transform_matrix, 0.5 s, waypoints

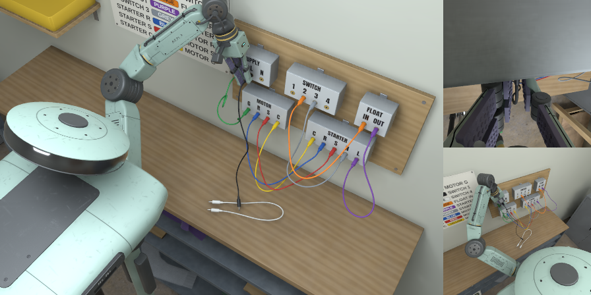R 705 -70 407, 10 -34 -94, 2 -94 34, 11. Base. Camera -238 -639 1410, 52 37 -77, 56 -83 -1
matrix: 0.995 0.022 0.100 0.705 0.054 -0.940 -0.338 -0.070 0.086 0.342 -0.936 0.407; gripper: 0.011
base: 0.000 0.000 0.000

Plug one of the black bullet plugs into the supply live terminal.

matrix: 0.993 0.024 0.115 0.702 0.062 -0.938 -0.340 -0.070 0.099 0.345 -0.933 0.406; gripper: 0.026
